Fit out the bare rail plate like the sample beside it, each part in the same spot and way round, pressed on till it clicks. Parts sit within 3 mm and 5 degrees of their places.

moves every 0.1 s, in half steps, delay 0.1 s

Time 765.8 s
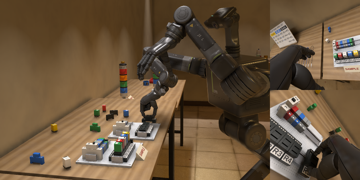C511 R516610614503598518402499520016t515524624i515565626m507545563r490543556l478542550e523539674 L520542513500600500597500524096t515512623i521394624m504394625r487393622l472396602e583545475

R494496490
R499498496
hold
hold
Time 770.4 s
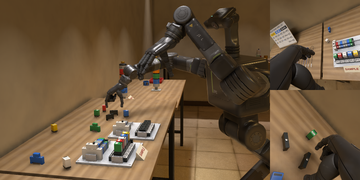C511 R468611677500600500400500499049t515503624i515590625m507544574r490541565l478539560e558551721 L520542514500600500597500524096t515512623i521394624m504394625r487393622l472396602e583545475

R502498499
hold
R500506496t500505500i500495500
R496518491
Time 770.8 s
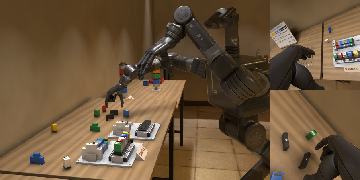C511 R468612677500600500400500499047t515504624i515589625m507544574r490541565l478539560e558551721 L520542514500600500597500524096t515512623i521394624m504394625r487393622l472396602e583545475

R496528489500498500500t500505500i500495500
R498532494t500504500i500495500
R501524497t500504500i500495500
Rt500504500i500495500
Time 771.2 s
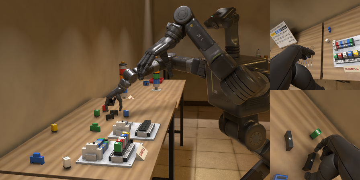C511 R467618676500600500400500498037t515510624i515582625m507544574r490541565l478539560e556552720 L520542514500600500597500524096t515512623i521394624m504394625r487393622l472396602e583545475

Rt500504500i500495500
R502496499t500503500i500495500
Rt500504500i500495500
Rt500504500i500495500
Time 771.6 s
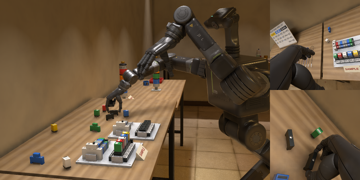C511 R467618676500600500400500498030t515515624i515576626m507544574r490541565l478539560e556552720 L520542514500600500597500524096t515512623i521394624m504394625r487393622l472396602e583545475

Rt500499500i500499500
Rt501504499i501495499
Rt501511499i501490498m500500497r500500498l501500498
Rt501516498i501486497r500500497
Rm500500497l501501497
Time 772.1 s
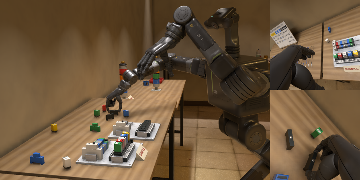C511 R467618676500600500400500498028t515515624i515574625m507544572r490541564l479539559e556552720 L520542514500600500597500524096t515512623i521394624m504394625r487393622l472396602e583545475

R503496497t501515498i502485497m500500497r500500497
Rm500500497r500500497l501500497
Rm500500497r500500497l500500498
hold
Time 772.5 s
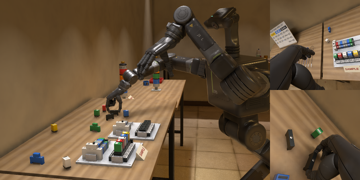C511 R468618676500600500400500498028t515516624i516574625m507544568r490541560l479539555e556552720 L520542514500600500597500524096t515512623i521394624m504394625r487393622l472396602e583545475

Rm500500497r500501497l500500498
R502494499
R504476499m500500497l500501498
R507456495m500501498r499501498
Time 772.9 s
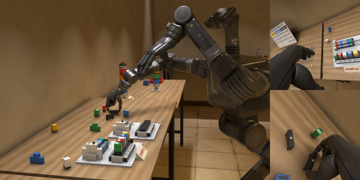C511 R468617676500600500400500498028t515516624i516574625m507544565r491541557l479540553e556552720 L520542514500600500597500524096t515512623i521394624m504394625r487393622l472396602e583545475

R521434477500502500500
R539426452500506500500m500501499r499501499l500501499
R559436425500510500500e500480500
R576458408500510500500e486480491
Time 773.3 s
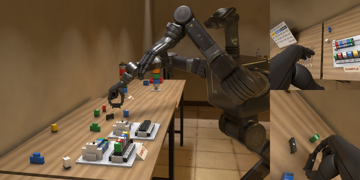C511 R475604667500600500400500502028t515516624i516574625m507545563r490542556l478541551e558550721 L520541514500600500597500524096t515512623i521394624m504394625r487393622l472396602e583545475

R584478396500512500500e477480481
R586492396500512500500e463480471
R585498394499512498500e449470458
R585500394499512498500
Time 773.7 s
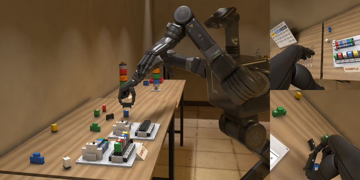C511 R492601646499600500401499510028t515516624i516574625m507545563r490542556l478541551e551545715 L520542513500600500597500524096t515512623i521394624m504394625r487393622l472396602e583545475

R587502393499512498500
R586506396499512498500
R579516405500512500500e422474399
R569524417500508500500
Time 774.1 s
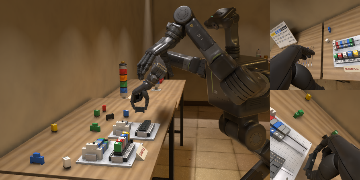C511 R509603625499600500402499519028t515516624i516574625m507545563r490542556l478541551e535539698 L520542513500600500597500524096t515512623i521394624m504394625r487393622l472396602e583545475

R545534446499504498500
R522538474499502498500
R509526494
hold
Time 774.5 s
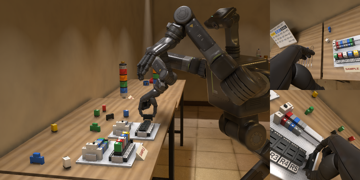C511 R516610617500600500402500521028t515516624i516574625m507545563r490542556l478541551e528541687 L520542513500600500597500524096t515512623i521394624m504394625r487393622l472396602e583545475

hold
hold
hold
hold
R499498503
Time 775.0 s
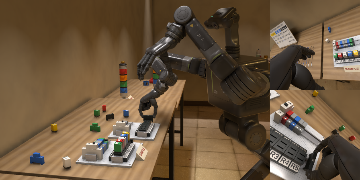C511 R516610617500600500402500521028t515516624i516574625m507545563r490542556l478541551e528541687 L520542513500600500597500524096t515512623i521394624m504394625r487393622l472396602e583545475

hold
hold
hold
R501508497498500501500
R502518495496500501500
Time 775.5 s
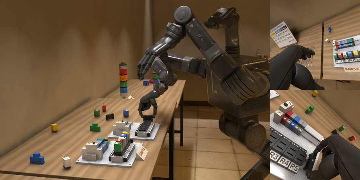C511 R515610617500600500402500521028t515516624i516574625m507545563r490542556l478541551e528541687 L520542513500600500597500524096t515512623i521394624m504394625r487393622l472396602e583545475

R502522493
R502518493
R501512497
R502506499
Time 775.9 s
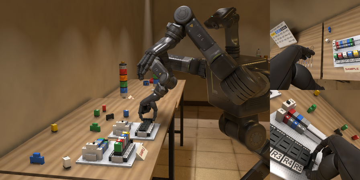C511 R515614615500600498402500521028t515516624i516573625m507545563r490542556l478541551e527544686 L520542513500600500597500524096t515512623i521394624m504394625r487393622l472396602e583545475

R501502502
hold
hold
hold
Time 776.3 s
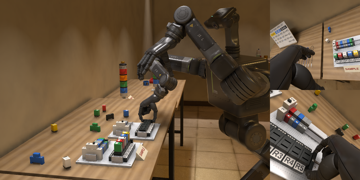C511 R515615615500600498402500521028t515516624i516573625m507545563r490542556l478541551e527544686 L520542513500600500597500524096t515512623i521394624m504394625r487393622l472396602e583545475

Rt500508499i500493499
Rt500499500i500499500
Ri500501500
Rt500499500i500502500
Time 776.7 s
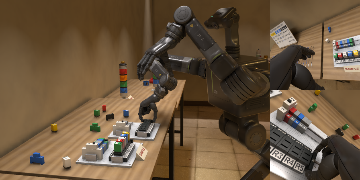C511 R515615616500600498402500521031t515514624i515574625m507545563r490542556l478541551e527544686 L520542513500600500597500524096t515512623i521394624m504394625r487393622l472396602e583545475

Rt500499500i500502500
Rt500498500i500503500
Rt500496500i500506500m500499504r500500503l500499501
Rt500497500m500499506r500499504l501497503
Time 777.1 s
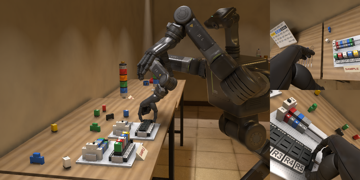C511 R515615616499600498402500521035t515511624i515578625m507545564r490542557l478541552e527544686 L520542513500600500597500524096t515512623i521394624m504394625r487393622l472396602e583545475

Rt500499500m500500506r501497504l501498505
Rt500501500m500500506r500499505
R501486502i500501500m500500505r500499505l501500503
R501468502r500500504l500500502e507476506
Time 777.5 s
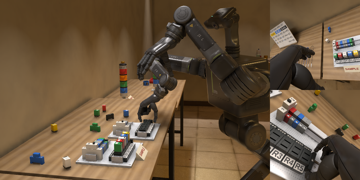C511 R515614616500600498402500521037t515511624i515582625m507544572r490540563l479539557e527544686 L520542513500600500597500524096t515512623i521394624m504394625r487393622l472396602e583545475

R488456518500504500500m500500502l500500502
R468456545500512500500r500500502
R449468572500524500500r500500501l500500502
R432484591500536500500
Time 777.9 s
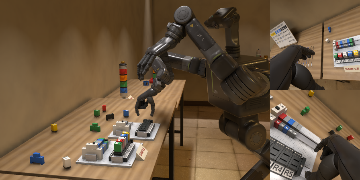C511 R509606624499600498404500529037t515511624i515582625m507544574r490540566l478539559e533540694 L520542513500600500597500524096t515512623i521394624m504394625r487393622l472396602e583545475

R425496598502544499500e532504548
R425498598502548499500
R425496598501548502500
R425498600501548502500
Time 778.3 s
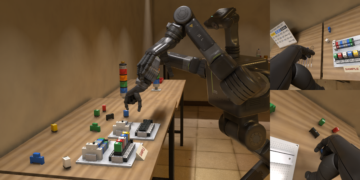C511 R493606644499600498419500559037t515511624i515582625m507544574r490540566l478539560e539542703 L520542513500600500597500524096t515512623i521394624m504394625r487393622l472396602e583545475

R425498600502548499500e509506512
R425498598502548499500e500502500
R423498599503548501500e497502497
R425500598503548501500e489506489
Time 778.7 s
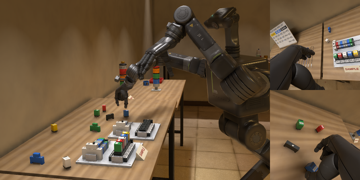C511 R476606665500600499444501583037t515511624i515582625m507544574r490540566l478539560e540544705 L520542513500600500597500524096t515512623i521394624m504394625r487393622l472396602e583545475

R423498599501548502500e481504479
R423500599501548502500
R429502592502542499500
R435502581502532499500
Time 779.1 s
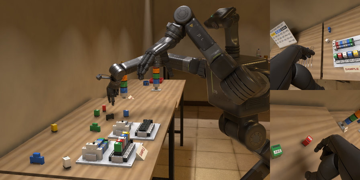C511 R460607685501600499474501597037t515511624i515582625m507544574r490540566l478539560e535545699 L520542514500600500597500524096t515512623i521394624m504394625r487393622l472396602e583545475

R446504566501518502500
R461508549501508504500
R477506530
R491500510
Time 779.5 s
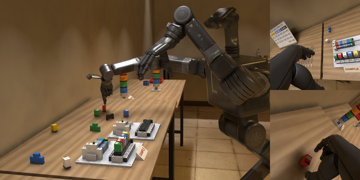C511 R451609697500600499483501599037t515511624i515582625m507544574r490540566l478539560e531548695 L520542514500600500597500524096t515512623i521394624m504394625r487393622l472396602e583545475

hold
hold
R502498499
R502508499t500505500i500495500
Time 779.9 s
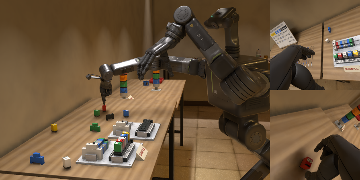C511 R451609697500600500483500599037t515511624i515582625m507544574r490540566l478539560e531548694 L520542513500600500597500524096t515512623i521394624m504394625r487393622l472396602e583545475

R501526497e492504490
R501540497500502500500i500495500e491512488
R501542497t500504500i500495500
R503532497t500504500i500495500
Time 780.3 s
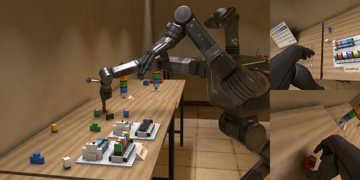C511 R451616697500600500484500599028t515516624i515576625m507544574r490540566l478539560e530551693 L520542513500600500597500524096t515512623i521394624m504394625r487393622l472396602e583545475

R504512499t500504500i500495500
Rt500504500i500495500
Rt500504500i500495500
R502498499t500504500i500495500
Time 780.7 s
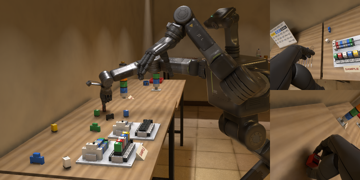C511 R451618697500600500484500599020t515521624i515569625m507544574r490540566l478539560e530552693 L520542514500600500597500524096t515512623i521394624m504394625r487393622l472396602e583545475

Rt500504500i500495500
Rt500505500i500495500
Rt500505500i500495500
Rt500502499i500497499
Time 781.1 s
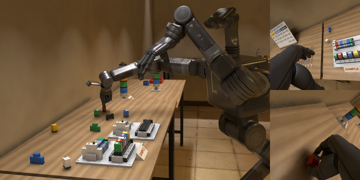C511 R451618697500600500484500599014t515525625i515565626m507544574r490540566l478539560e530552693 L520542514500600500597500524096t515512623i521394624m504394625r487393622l472396602e583545475

Rt500507498i501492498m500500499r500500498l501500498
Rt501513497i502488496m500500497r500500497
R504496499t501515497i502487496r500500497l501501497
Ri502486496m500500497r500500497
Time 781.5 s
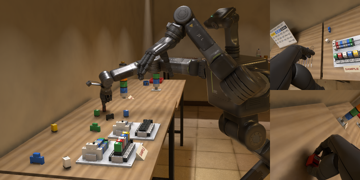C511 R451618697500600500484500599013t515526624i516564625m507544572r490540563l479539558e530552693 L520542514500600500597500524096t515512623i521394624m504394625r487393622l472396602e583545475

Rt501515496m500500497r500500497l501500497
Rm500500497r500500497l500500498
Rm500500497r500500497l500500498
R501494497m500500497r500501497l500500498
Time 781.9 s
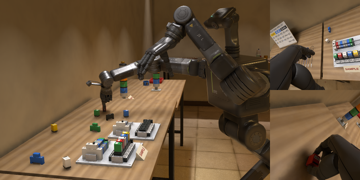C511 R451618697500600500484500599013t515526624i515564626m507544568r490540560l479540555e530552693 L520542514500600500597500524096t515512623i521394624m504394625r487393622l472396602e583545475

R505478496
R508458488m500500497r500501498l500501498
R522446463500496500500
R538446432500488500500
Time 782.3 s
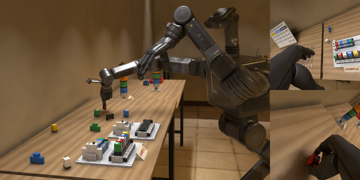C511 R453612693500600500483500599013t515526624i515564626m507544564r490541557l479540552e531549695 L520542514500600500597500524096t515512623i521394624m504394625r487393622l472396602e583545475

R552456407500474500500i502485495m500501498r499501499l500501499e516470519
R560466391500464500500e518470519
R564476385500458500500
R564484383499458498500r500502499
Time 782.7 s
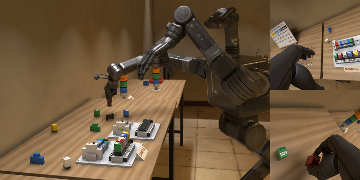C511 R464605672499600500461499592013t515526624i515564625m507545562r490542556l478541551e535543699 L520542513500600500597500524096t515512623i521394624m504394625r487393622l472396602e583545475

R565490380499456498500
R566494382499456498500e492486486
R564496383500456500500e486484475
R563496381500456500500e481484467
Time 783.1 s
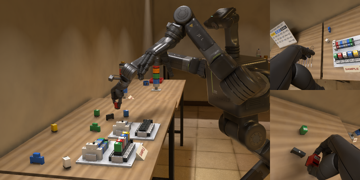C511 R477603648499600500434499575013t515526624i515564625m507545562r490543556l478541551e534541696 L520541514500600500597500524096t515512623i521394624m504394625r487393622l472396602e583545475

R564498383499458498500e476492460
R564496383499458498500e474488450
R566498382499456498500e473488446
R564496385498458501500e473486436
